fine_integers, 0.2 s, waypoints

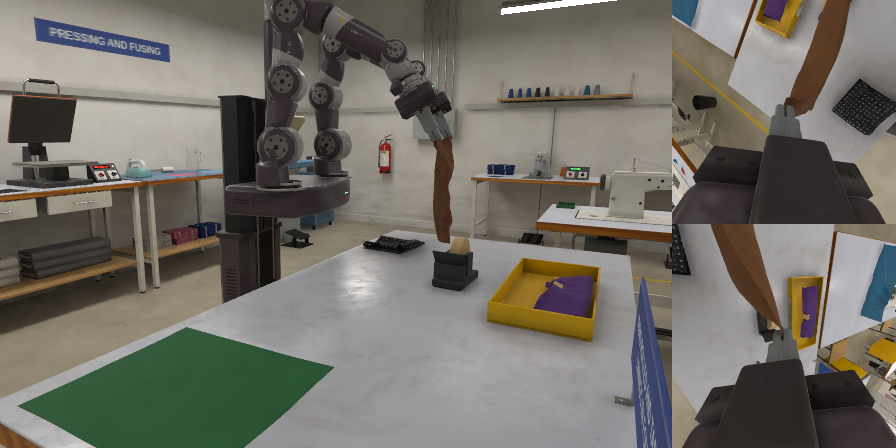R 449 -115 1193, 50 -1 -87, 87 0 50, 2. L 446 126 1194, 50 -27 -82, -87 -17 -47, 2. Base. Camera 631 -1285 1195, -35 92 -19, 94 35 0
44918,-11492,119344,19245,19265,4973,179,44601,12603,119443,-21266,19321,-8672,172,0,0,0

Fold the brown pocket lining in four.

44765,-11869,119375,19241,19276,5035,0,44450,12226,119561,-21217,19318,-8635,31,-1110,-4201,-269
